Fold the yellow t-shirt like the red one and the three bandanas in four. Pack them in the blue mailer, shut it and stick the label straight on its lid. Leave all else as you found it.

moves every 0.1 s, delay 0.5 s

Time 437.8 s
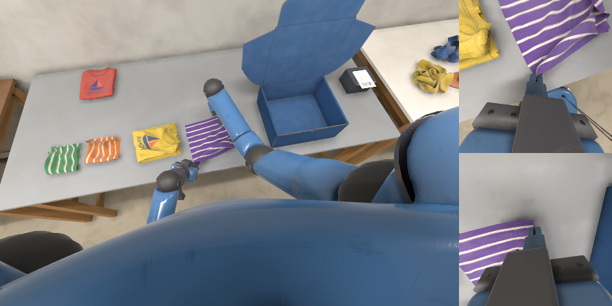C566 R497691383516597519594480526002e527635303 L463694320516583554596500472002e443647209

R503505501502502498500
R501502501
hold
hold
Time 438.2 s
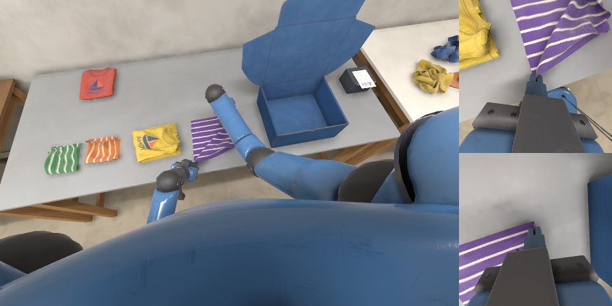C566 R503694386525593526595471511002e527636302 L463694320516583554596500472002e442647209

hold
L500500500500500500536
hold
hold
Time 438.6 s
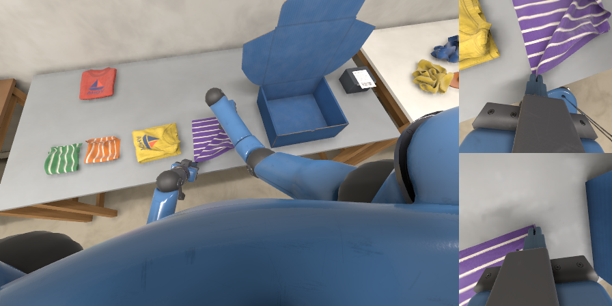C566 R505696387529592528595468507002e527637301 L463694320516583554596500472002e443647209

hold
hold
hold
hold
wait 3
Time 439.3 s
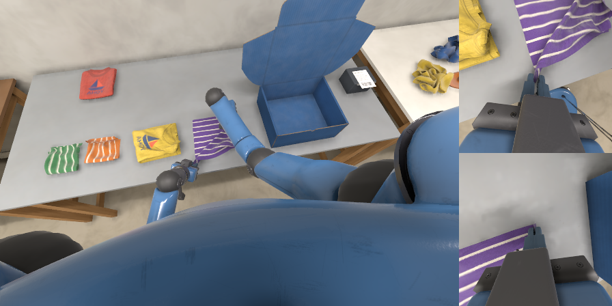C566 R505696387529592528595468507002e527637301 L463694320516583554596500472010e443647209

L500499499
L500499497
L499497495499500500500
L498493493498500500500
L497489492498500501500
L497484495497502502500
L498480500495504504500
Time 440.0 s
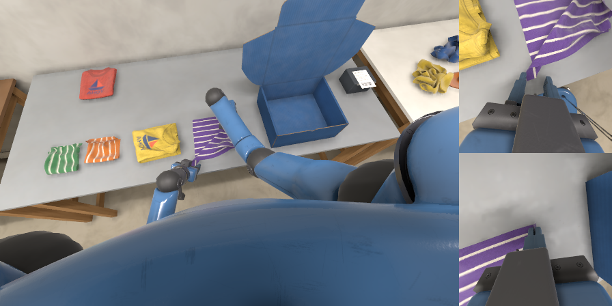C566 R505696387529592528595468507002e527637301 L463694320516583554596500472038e443647209

L497477510494506505500
L496478518494507506500
R500500500 L495482523494508506500
L495488526495508506500
